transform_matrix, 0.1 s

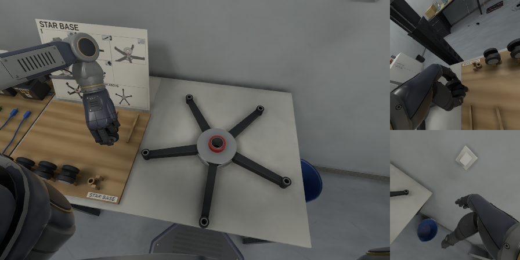R 464 -427 385, 0 0 -100, 100 0 0, 96, tips 15 -12 123, 21 106 124, 4 106 125, -13 107 122, -28 104 102. L 356 322 141, 0 0 -100, 91 40 0, 41, tips 14 -18 124, 23 -74 125, 5 -74 125, -10 -43 56, -22 -41 51. Base. Head 9 58. Camera 101 11 641, 52 8 -85, 16 -99 0
right matrix: -0.001 1.000 -0.001 0.464 1.000 0.001 -0.004 -0.427 -0.004 -0.001 -1.000 0.385; gripper: 0.096; thumb: 0.015 -0.012 0.123; index: 0.021 0.106 0.124; middle: 0.004 0.106 0.125; ring: -0.013 0.107 0.122; little: -0.028 0.104 0.102
left matrix: -0.405 0.914 -0.003 0.356 0.914 0.405 0.004 0.322 0.005 -0.001 -1.000 0.141; gripper: 0.041; thumb: 0.014 -0.018 0.124; index: 0.023 -0.074 0.125; middle: 0.005 -0.074 0.125; ring: -0.010 -0.043 0.056; little: -0.022 -0.041 0.051
base: 0.000 0.000 0.000
head: 0.158 1.012

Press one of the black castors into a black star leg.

right matrix: -0.001 1.000 -0.001 0.464 1.000 0.001 -0.004 -0.427 -0.004 -0.001 -1.000 0.384
left matrix: -0.636 0.772 0.004 0.403 0.772 0.636 0.002 0.308 -0.002 0.004 -1.000 0.140; gripper: 0.027; thumb: 0.017 -0.060 0.109; index: 0.021 -0.052 0.119; middle: 0.005 -0.052 0.117; little: -0.021 -0.040 0.052
